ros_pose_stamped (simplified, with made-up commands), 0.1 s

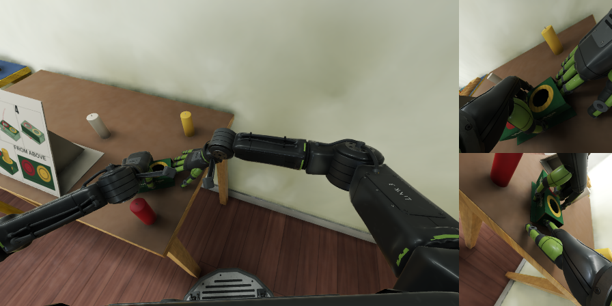R 453 83 -7, 10 -12 -99, 25 96 -9, 50, tips 69 88 87, 34 146 92, 5 158 96, -23 148 94, -49 123 83. L 445 238 33, 17 4 -98, -96 -20 -18, 51, tips 16 -5 124, 14 -98 126, 6 -45 63, -10 -43 56, -22 -42 51. Base. Camera 95 -2 574, 62 -2 -79, -3 -100 0
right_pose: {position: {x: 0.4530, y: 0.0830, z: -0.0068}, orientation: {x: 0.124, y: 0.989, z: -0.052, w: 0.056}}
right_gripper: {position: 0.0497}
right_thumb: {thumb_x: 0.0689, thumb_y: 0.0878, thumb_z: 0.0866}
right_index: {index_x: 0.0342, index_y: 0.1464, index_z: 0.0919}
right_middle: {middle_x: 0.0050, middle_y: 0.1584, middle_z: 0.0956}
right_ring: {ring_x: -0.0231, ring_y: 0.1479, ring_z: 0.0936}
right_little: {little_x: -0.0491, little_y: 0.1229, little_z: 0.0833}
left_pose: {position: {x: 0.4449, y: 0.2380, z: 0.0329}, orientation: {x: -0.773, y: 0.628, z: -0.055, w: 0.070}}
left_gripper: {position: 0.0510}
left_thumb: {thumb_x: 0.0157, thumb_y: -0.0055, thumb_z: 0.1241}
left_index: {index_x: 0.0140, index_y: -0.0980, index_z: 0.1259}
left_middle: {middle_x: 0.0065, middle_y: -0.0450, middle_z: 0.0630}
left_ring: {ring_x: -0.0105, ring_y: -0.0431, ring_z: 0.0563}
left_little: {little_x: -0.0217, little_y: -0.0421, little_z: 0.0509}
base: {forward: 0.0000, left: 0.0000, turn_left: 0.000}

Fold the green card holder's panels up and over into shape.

right_pose: {position: {x: 0.4519, y: 0.0805, z: -0.0135}, orientation: {x: 0.122, y: 0.988, z: -0.076, w: 0.051}}
right_gripper: {position: 0.0474}
right_thumb: {thumb_x: 0.0690, thumb_y: 0.0878, thumb_z: 0.0865}
right_index: {index_x: 0.0335, index_y: 0.1438, index_z: 0.0951}
right_middle: {middle_x: 0.0062, middle_y: 0.1576, middle_z: 0.0948}
right_ring: {ring_x: -0.0231, ring_y: 0.1489, ring_z: 0.0933}
right_little: {little_x: -0.0498, little_y: 0.1235, little_z: 0.0815}
left_pose: {position: {x: 0.4528, y: 0.2392, z: 0.0309}, orientation: {x: -0.773, y: 0.628, z: -0.054, w: 0.073}}
left_gripper: {position: 0.0379}
left_thumb: {thumb_x: 0.0156, thumb_y: -0.0078, thumb_z: 0.1241}
left_index: {index_x: 0.0145, index_y: -0.0969, index_z: 0.1259}
left_middle: {middle_x: 0.0065, middle_y: -0.0450, middle_z: 0.0640}
left_ring: {ring_x: -0.0104, ring_y: -0.0421, ring_z: 0.0573}
left_little: {little_x: -0.0217, little_y: -0.0411, little_z: 0.0519}
base: {forward: 0.0000, left: 0.0001, turn_left: 0.000}
